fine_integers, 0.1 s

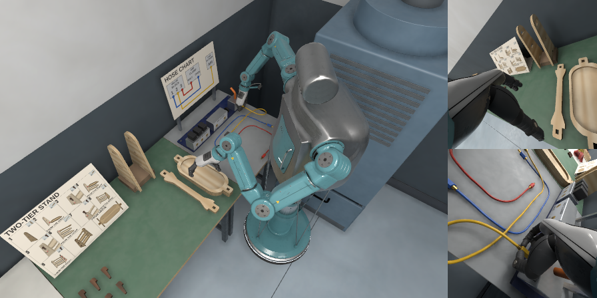R 183 -566 32, -18 -25 -95, 66 68 -31, 2, tips 18 34 106, 19 58 107, 6 45 63. L 468 62 286, 0 0 -100, -100 0 0, 96, tips 15 12 123, 21 -106 124, 4 -106 125. Base. Camera 475 750 1315, -8 -61 -79, -99 13 0
18292,-56553,3227,-11259,-28122,4730,185,1834,3444,10589,1892,5789,10709,632,4469,6307,46850,6241,28593,-22215,22212,-7,9600,1516,1196,12310,2121,-10564,12425,410,-10617,12530,0,0,0

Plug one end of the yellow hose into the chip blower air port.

18844,-57136,3222,-11303,-28125,4745,0,2067,5387,9476,2253,3910,9415,633,4471,6297,46877,6202,28580,-22214,22212,1,9600,1516,1196,12310,2121,-10564,12425,410,-10617,12530,3,-5,0
